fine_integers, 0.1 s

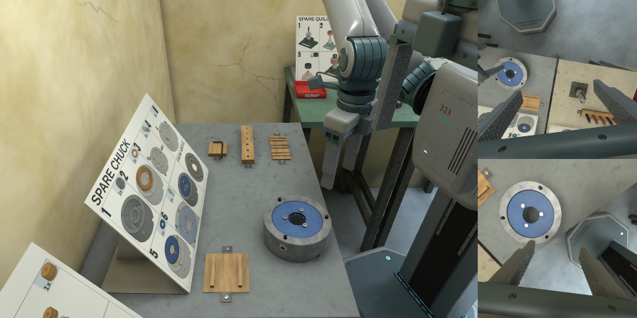R 454 -3 183, 0 0 -100, -89 -46 0, 80. L 527 221 414, 0 0 -100, 0 100 0, 128. Base. Camera 846 473 648, -25 -76 -59, -95 32 0
45428,-315,18288,-26839,16265,37,7981,52721,22146,41381,20,-31398,0,12800,0,0,0

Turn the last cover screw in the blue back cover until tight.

done
